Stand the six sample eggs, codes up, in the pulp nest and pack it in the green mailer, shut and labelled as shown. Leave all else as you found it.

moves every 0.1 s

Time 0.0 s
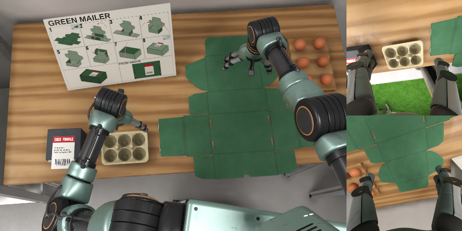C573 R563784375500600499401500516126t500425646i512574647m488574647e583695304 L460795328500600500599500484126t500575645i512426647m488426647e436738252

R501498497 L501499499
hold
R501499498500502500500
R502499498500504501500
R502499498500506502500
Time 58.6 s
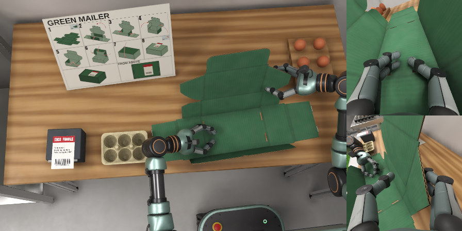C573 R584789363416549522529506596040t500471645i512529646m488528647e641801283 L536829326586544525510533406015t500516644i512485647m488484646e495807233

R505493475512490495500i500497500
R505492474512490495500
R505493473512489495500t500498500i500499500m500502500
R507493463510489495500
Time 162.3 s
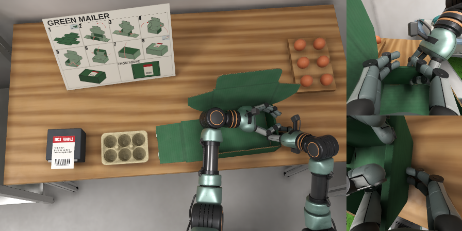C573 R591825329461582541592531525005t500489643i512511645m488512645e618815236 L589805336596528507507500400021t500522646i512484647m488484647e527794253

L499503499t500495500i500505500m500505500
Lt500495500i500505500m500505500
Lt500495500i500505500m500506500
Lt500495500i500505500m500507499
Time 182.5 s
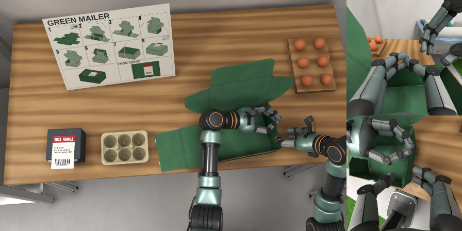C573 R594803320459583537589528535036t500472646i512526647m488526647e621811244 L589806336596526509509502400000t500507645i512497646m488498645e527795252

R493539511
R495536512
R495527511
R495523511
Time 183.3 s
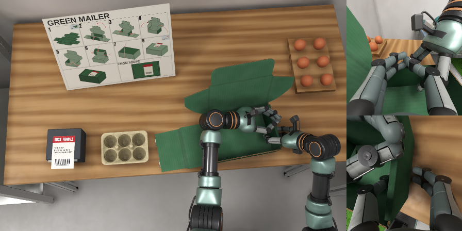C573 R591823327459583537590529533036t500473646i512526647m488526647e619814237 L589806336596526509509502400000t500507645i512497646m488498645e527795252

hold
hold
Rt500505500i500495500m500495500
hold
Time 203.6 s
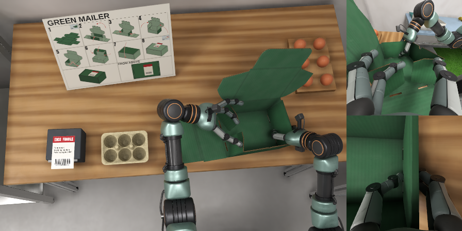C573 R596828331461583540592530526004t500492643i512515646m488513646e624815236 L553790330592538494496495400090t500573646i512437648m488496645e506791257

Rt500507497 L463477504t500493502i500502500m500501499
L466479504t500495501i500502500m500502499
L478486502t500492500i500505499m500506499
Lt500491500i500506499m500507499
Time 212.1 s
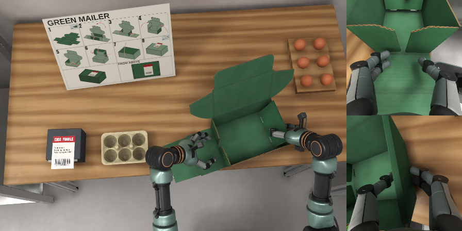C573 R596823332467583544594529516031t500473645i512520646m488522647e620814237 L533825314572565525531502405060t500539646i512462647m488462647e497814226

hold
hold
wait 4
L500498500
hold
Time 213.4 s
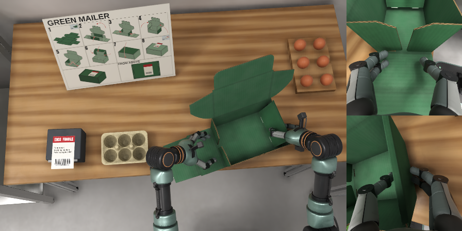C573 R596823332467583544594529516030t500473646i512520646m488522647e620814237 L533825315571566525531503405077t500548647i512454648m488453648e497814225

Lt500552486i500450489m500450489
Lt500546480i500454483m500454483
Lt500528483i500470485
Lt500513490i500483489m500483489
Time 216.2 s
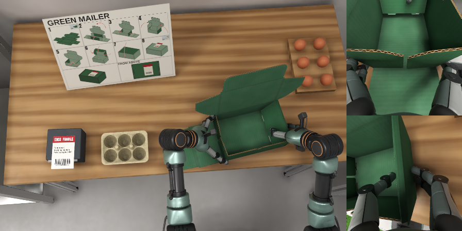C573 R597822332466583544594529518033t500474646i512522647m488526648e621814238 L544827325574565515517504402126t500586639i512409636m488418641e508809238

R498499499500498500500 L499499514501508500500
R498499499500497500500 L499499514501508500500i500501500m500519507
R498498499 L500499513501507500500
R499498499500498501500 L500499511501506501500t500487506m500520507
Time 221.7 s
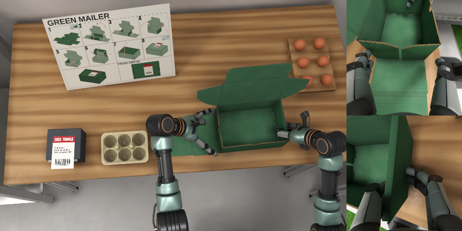C573 R599823332463583541593529523006t500488644i512510645m488511646e626814239 L535818329575566507509500400126t500577644i512423645m488424645e500800248

hold
hold
Rt500515493i500486493m500486494 L498491496501500498500t500495500i500506500m500506500
Rt500518492i500484493m500485494 L497483492501500497500
Rt500520490i500482491m500483492 L496480490501500497500t500496500i500505500m500505500
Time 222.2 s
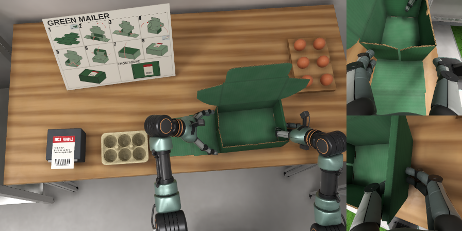C573 R599823332463583541593529523005t500488644i512510645m488511645e626814239 L535816328576565507509500400126t500572645i512429647m488429647e499800247

Rt500517492i500484493m500485494 L498480490501500497500t500496500i500505500m500505500
Rt500514494i500487494m500488495 L501479491500500496500t500496500i500505500m500505500
Rt500516493i500485493m500486494 L504479492500501496500i500505500m500505500
Rt500515493i500486494m500487494 L507480494501501496500t500497500i500504500m500505500
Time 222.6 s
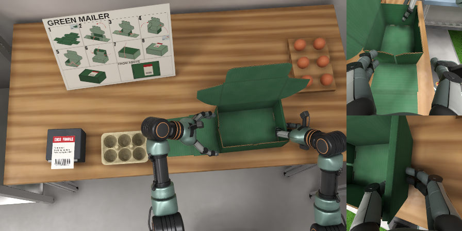C573 R599823332463583541593529523005t500488644i512510645m488511646e626814239 L535807324579560507509501400113t500567645i512437647m488437647e497801246

Rt500516492i500485493m500486493 L510482496501500497500t500497500i500504500m500505500
Rt500519491i500483492m500484493 L514484498500500497500t500497500i500504500m500505500
Rt500517492i500484493m500485494 L517486500500500496500t500496500i500504500m500505500
Rt500513495i500488495m500489496 L519489501501501496500t500496500i500505500m500505500
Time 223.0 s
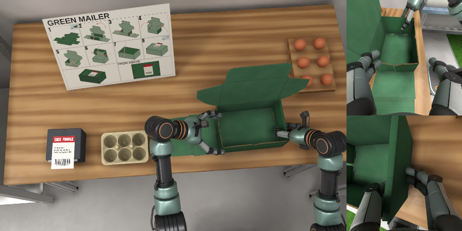C573 R599823332463583541593529523005t500488644i512510645m488511646e626814239 L540800323582557508509501400104t500563646i512441647m488442647e499801247

Rt500514494i500487494m500488495 L520491502501501496500t500496500i500505500m500505500
Rt500516492i500485493m500486493 L521493504501500497500t500497500i500505500m500505500
Rt500519490i500483492m500484492 L521494505501500497500t500497500i500505500m500505500
Rt500520490m500483492 L520495504500500497500t500496500i500505500m500505500
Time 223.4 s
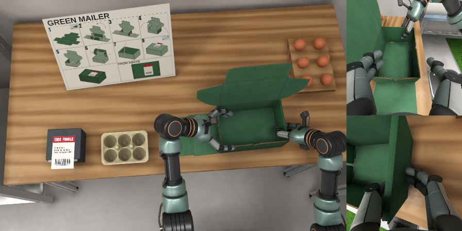C573 R599823332463583541593529523005t500488644i512510645m488510646e626814239 L549797325585553508508502400094t500558646i512447647m488448647e505800248

Rt500517492i500484493m500485494 L520496504500500497500t500496500i500505500m500505500
Rt500514494i500487494m500488495 L521497505500500496500t500496500i500505500m500505500
Rt500516492i500485493m500486494 L521498505501500496500t500496500i500505500m500505500
Rt500519491i500483492m500484493 L521499505501500497500t500496500i500505500m500505500
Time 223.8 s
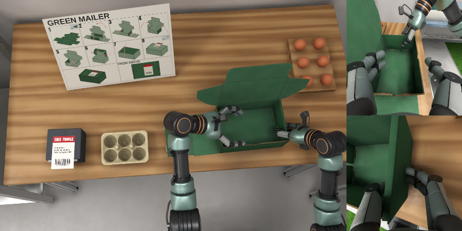C573 R599823332463583541593529523005t500488644i512510645m488510646e626814239 L557796327587548508508501400084t500554646i512453647m488454646e511799250

Rt500520490m500483492 L521500505501500497500t500495500i500505500m500505500
Rt500521490i500482492 L521500505500500497500t500495500i500505500m500505500
L520501505500500496500t500495500i500505500m500505500
L520502506501500496500t500496500i500505500m500505500
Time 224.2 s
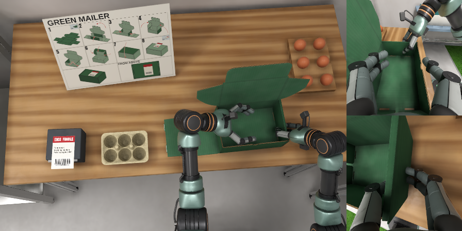C573 R599823332463583541593529523005t500488644i512510645m488510646e626814239 L566797330590544508508501400072t500548646i512458647m488459646e517798251

L520503506501500497500t500496500i500505500m500505500
L520503506500500497500t500496500i500505500m500505500
L520503505500500497500t500495500i500505500m500505500
L520503505500500497500t500495500i500505500m500505500
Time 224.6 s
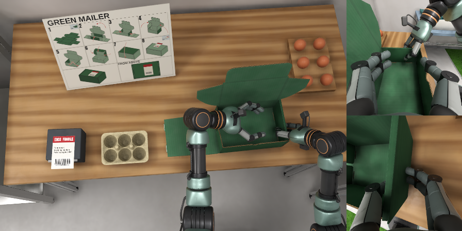C573 R599823332463583541593529523005t500488644i512510646m488510646e626814239 L574798333592540507508501400062t500543646i512464647m488465647e521797251

L520502506500500497500t500495500i500505500m500505500
L520502506500500496500t500495500i500505500m500505500
L519503506500500496500t500495500i500505500m500505500
L520503506500500497500t500495500i500505500m500505500
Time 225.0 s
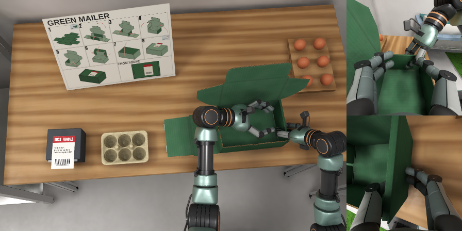C573 R599823332463583541593529523005t500488644i512510646m488510646e626814239 L583800335593535507507501400050t500537646i512469647m488471647e525794253

L520503507500500497500t500495500i500505500m500505500
L520502507500500497500t500495500i500505500m500505500
L519503506500500497500t500495500i500505500m500505500
L519502506500500497500t500495500i500505500m500505500
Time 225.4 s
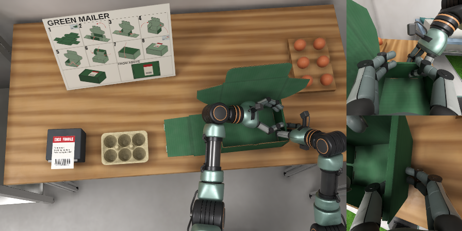C573 R599823332463583541593529523005t500488644i512510646m488510646e626814239 L591801339595531507507500400039t500531646i512475647m488476647e528790256

L518503506500501497500t500495500i500505500m500505500
L512503504t500495500i500505500m500505500
L504505501500500499500t500495500i500505500m500505500
Lt500495500i500505500m500505500
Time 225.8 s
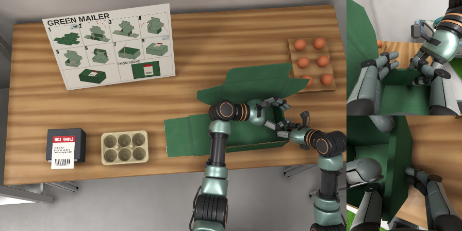C573 R599823332463583541593529523005t500488644i512510646m488510646e626814239 L597803341596528506506500400027t500525646i512481647m488482647e529786258

L499501499t500495500i500505500m500505500
Lt500495500i500505500m500505500
Lt500495500i500505500m500505500
Lt500495500i500505500m500505500
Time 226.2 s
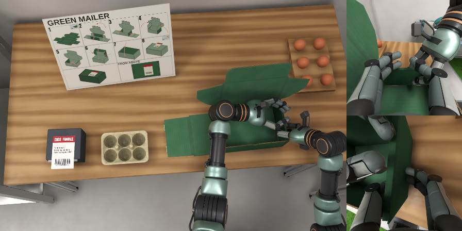C573 R599823332463583541593529523005t500488644i512510646m488510646e626814239 L597803341596528506506500400015t500519646i512487647m488488647e529786258

Lt500495500i500505500m500505500
Lt500495500i500505500m500505500
Lt500495500i500506500m500505500
L499499498t500495500i500505500m500504500
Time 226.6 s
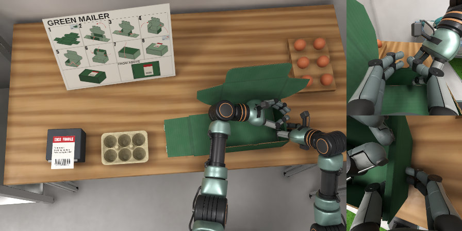C573 R599823332463583541593529523005t500488644i512510646m488510646e626814239 L597803341596528506506500400004t500513646i512492647m488493647e529786258

Lt500495500
Lt500495500
L499499499t500495500
Lt500494498i500505498m500505498
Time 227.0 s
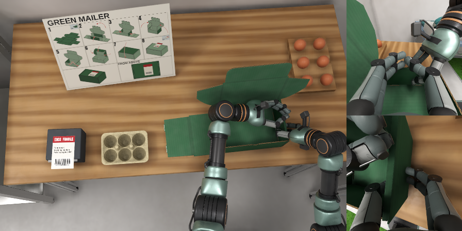C573 R599823332463583541593529523005t500488644i512510646m488510646e626814239 L596803340596528506506500400000t500508646i512496647m488496647e529787258

Lt500487493i500511495m500511495
Lt500484491i500513493m500513493
Lt500489493i500509495m500509495
Lt500494497i500505498m500505498
L500500498t500501500i500501500m500500501
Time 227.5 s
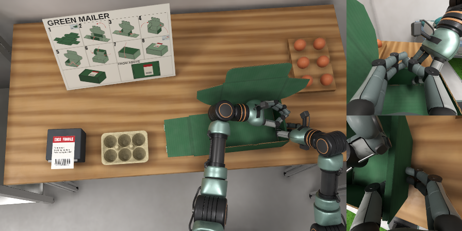C573 R599823332463583541593529523005t500488644i512510646m488510646e626814239 L596803341596528506506500400000t500505644i512498646m488498646e529787258

L500503498i500499500m500499500
L500505499
L500507499
R500501500 L501508499
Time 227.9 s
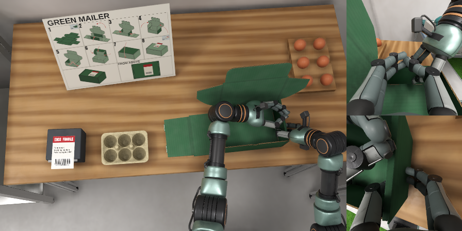C573 R599823332463583541593529523005t500488644i512510646m488510646e626814239 L597806341596527506506500400000t500506644i512497646m488497646e529787258

R500503500 L501509499i500501500
R500504500 L501510499
L500510499
R500504500
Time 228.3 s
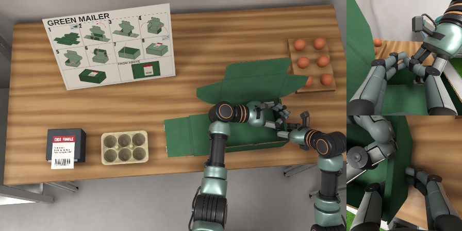C573 R599824332463583542593529524005t500488645i512509645m488510645e626814239 L597806341596527506506501400000t500506644i512497646m488498645e529786259

Rt500521488m500484493
Lm500500501
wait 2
L499503498
L499497498
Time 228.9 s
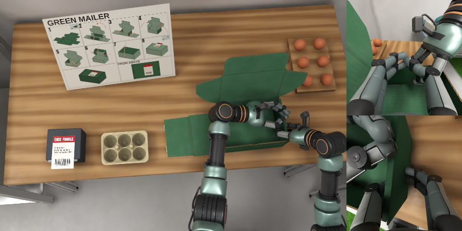C573 R599824332463583542593529524005t500487644i512509645m488510645e626814239 L597806341596527506506501400000t500506644i512497646m488498645e529786259

L498496498
R499503499t500522489m500486494 L498497498500500500500
L498498499
L499500499
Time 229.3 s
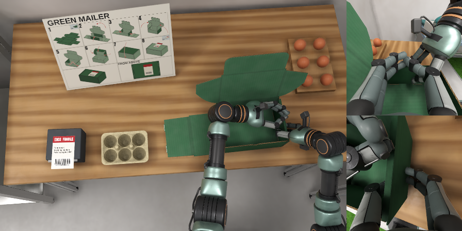C573 R599824332463583542593529524005t500487644i512509645m488509645e626814239 L596805340596528506506500400000t500506644i512497646m488497646e529787258

L499503499
L499507499
L499508499
L499510499
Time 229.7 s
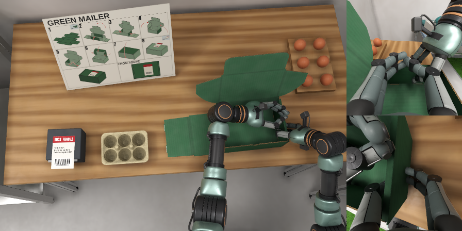C573 R599824332463583542593529524005t500487644i512509645m488509645e626814239 L596806340596527506506501400000t500506644i512497646m488498646e529787258

L499511499m500501500
L499512499
hold
hold
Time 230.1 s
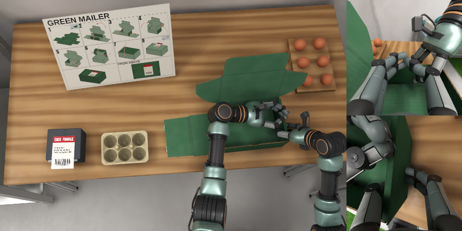C573 R599824332464583542593529524005t500487644i512509645m488509645e626814239 L596806341596526506506502400000t500506644i512497646m488499645e529786259

L499512498
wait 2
R499502500t500518491i500487494m500490496
R499501500t500515493i500490495m500492497 L499513498
Rt500513494i500491496m500494498
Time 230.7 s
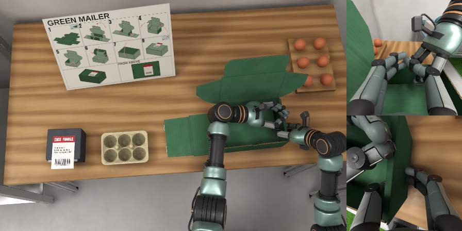C573 R599824332464583542593529523005t500487644i512509645m488510645e626814239 L596806341596526507506502400000t500506644i512497646m488499645e529786258

Rt500511495i500492497m500495499
Rt500510496i500493498m500496499
Rt500509496i500494498
Rt500509497m500496499
Rt500508497
Rt500506498i500496499m500497500
Rt500502499i500498500m500499500
Rt500499500i500501500m500501500
Rt500498500i500502500m500502500
Rt500497500i500503500m500503500
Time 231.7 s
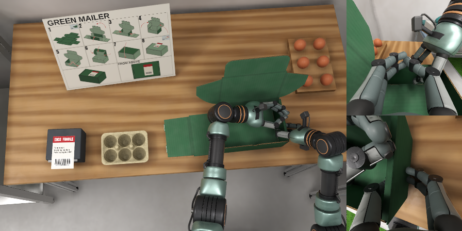C573 R599824332463583542593529524009t500485645i512511646m488512646e626814239 L596806341596526507506502400000t500506644i512497646m488499645e529786259

Rt500496500i500504500m500504500
Rt500493500i500511500m500510500
R500500500t500493500 Lm500499501
Ri500507501
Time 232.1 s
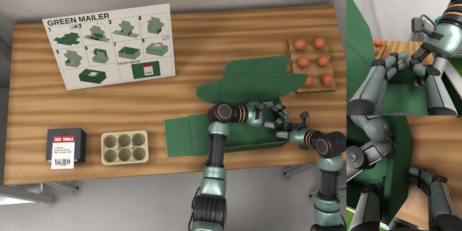C573 R599824332463583541593529524024t500479645i512520646m488520646e626814239 L596806341596526507506502400000t500506644i512497646m488499645e529786258

hold
hold
R501498500
R501496500501500500500 Lt500499500
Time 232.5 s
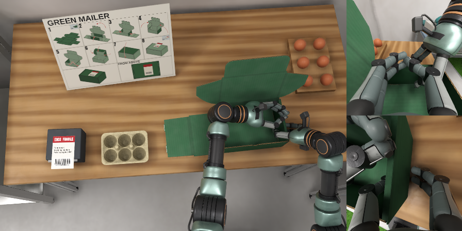C573 R599824332463583541593529524029t500476645i512523647m488523646e626814239 L596806341596526507506502400000t500506644i512497646m488499645e529786258

hold
R501499500
hold
Lt500499499
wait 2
R500500501
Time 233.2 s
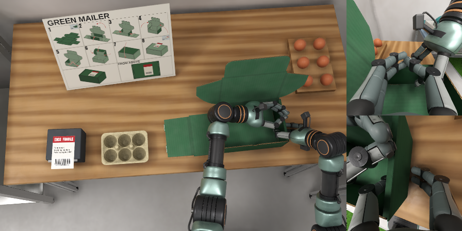C573 R599823332463583542593529524029t500476645i512523647m488523646e627814239 L596806341596526507506502400000t500507644i512498646m488499645e529786258

R500500502
hold
hold
hold
L499508498
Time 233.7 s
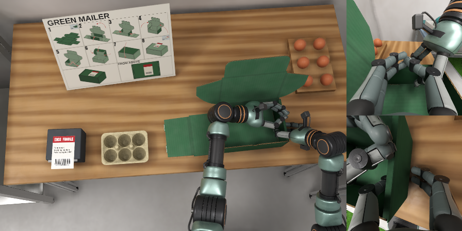C573 R599823332463583542593529524029t500476645i512523647m488523646e627814239 L596806341596526507506502400000t500507644i512498646m488499645e529786258

L499504498
L499502498
L499500498
L499498498m500499500
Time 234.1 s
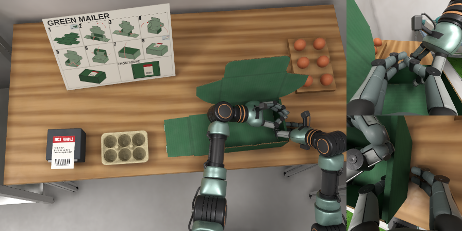C573 R599823333463583542593529524029t500476645i512523647m488523646e627814239 L596806341596527506506500400000t500507644i512498646m488498646e529787258

L500496498
L500495498
L500494498
L499495498
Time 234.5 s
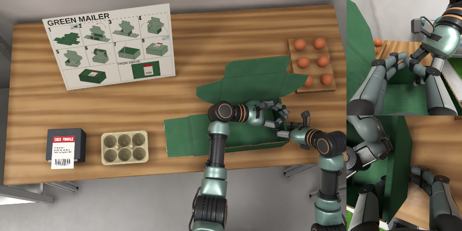C573 R599823333463583542593529524029t500476645i512523647m488523646e627814239 L596804341596528506506500400000t500507644i512498646m488497646e529787258

hold
Lt500498500m500501500
L500499499
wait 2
L500502498
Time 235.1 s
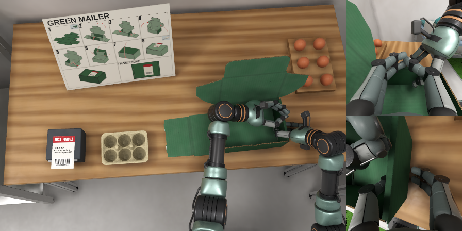C573 R599823333463583542593529524029t500476645i512523647m488523646e627814239 L596804341596528506506500400000t500506645i512497646m488497646e529787258

L500505498
L499507499
L499508499
L499509499
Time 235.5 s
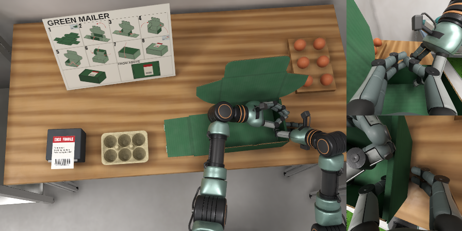C573 R599823332463583542593529524029t500476645i512523647m488523646e627814239 L596806341596527506506501400000t500506645i512497646m488498646e529787258

L499511498
L499513498
L499514498
L499514498
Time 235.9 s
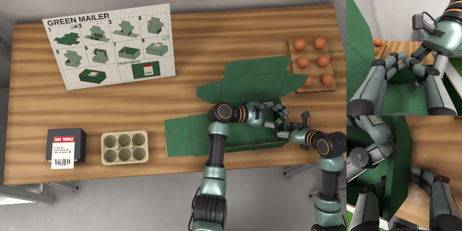C573 R599823332463583542593529524029t500476645i512523647m488523646e627814239 L596806341596526507506502400000t500506645i512497646m488498645e529786258

L499515498
hold
L499515498
Lt500499499
hold
L499514498
L498508498
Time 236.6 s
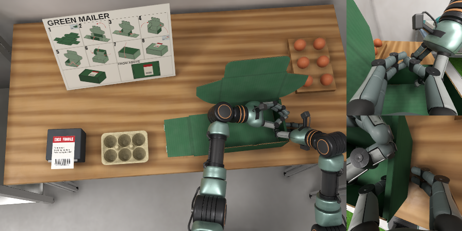C573 R599823332463583542593529524029t500476645i512523647m488523646e627814239 L596806341596526507506502400000t500507644i512497646m488499645e529786259

L497502498498499502500
R500500500 L497497498
L498492498
R503499499 L499486498
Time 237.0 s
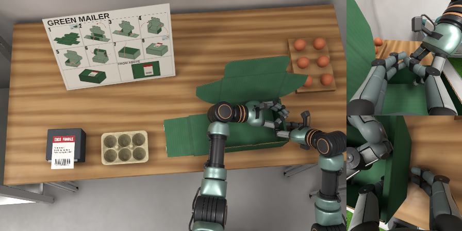C573 R600823333463583542593529524029t500476645i512523647m488523646e627814239 L596805341596528507507500400000t500507644i512497646m488498646e529788257

R507498499 L496481497499500500500
R512499497 L478483493491497502500t500503500i500496500m500495500
R514499495 L457488489482493505500t500512501i500487501m500486501
R513499494 L446492486477491506500t500517501i500485500m500482500
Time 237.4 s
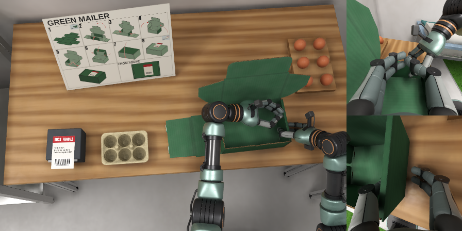C573 R604823332463583542593529524030t500476645i512523647m488523646e632814239 L587799339594532508512488401000t500510645i512494646m488493646e526791255

R513499494 L443491486477491506500t500514501i500483501m500484501
R514500495 L444491486477491507500i500489500m500490500
R513499495t500497500i500503500m500503500 L444491487477490507500
R505496496 L447492487478489506500
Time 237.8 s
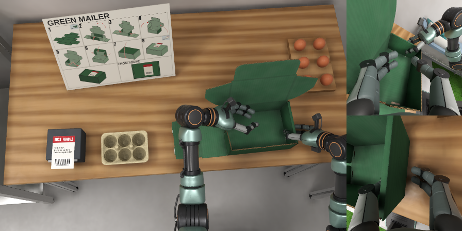C573 R609823330463583542593529524031t500475645i512523647m488523646e639814237 L564796334589544508528459413029t500524646i512478647m488478646e515796253

R498491496t500497500 L446493487478488506500
R496475489 L445495488478488506500
R500460482 L444498490479488507500
R503459483t500501500 L445503492480487506500
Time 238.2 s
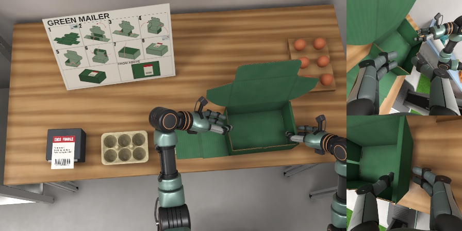C573 R609814326463583542593529524036t500472645i512526647m488526646e640814238 L541795329583554508546439436030t500524646i512477646m488477646e500796252

R504464488t500501500 L445508495479486507500
R503470492 L446514497479486507500
R502473493 L447517499480485507500
R501482495 L447520499481484507500
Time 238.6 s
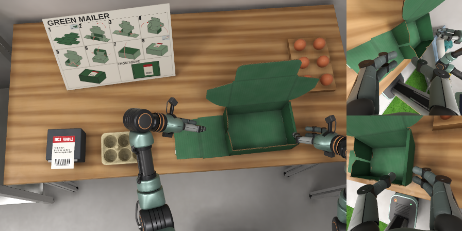C573 R610801322463583542593529524035t500473645i512526647m488526646e642810244 L518800328576564507563430467030t500524646i512477646m488477646e487793251

R501492497 L448519499481484507500
L448519499482484507500
L451518500483484507500
L468512500489489505500
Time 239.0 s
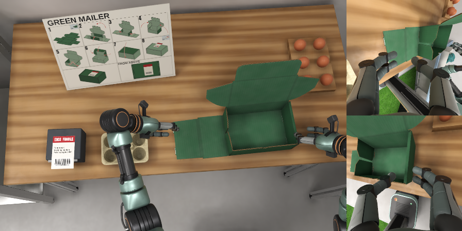C573 R610799322463583542593529524035t500473645i512526647m488526646e643810245 L496809328568573506573432501030t500524646i512477646m488477646e478787251

hold
hold
hold
hold
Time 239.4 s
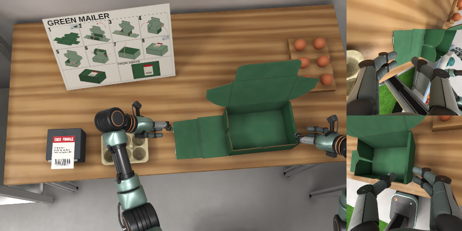C573 R610799322463583542593529524035t500473645i512526647m488526646e643810245 L493810328567574506574433506030t500524646i512477646m488477646e477786251

hold
R500498498 L501499499
L502499499
hold
hold
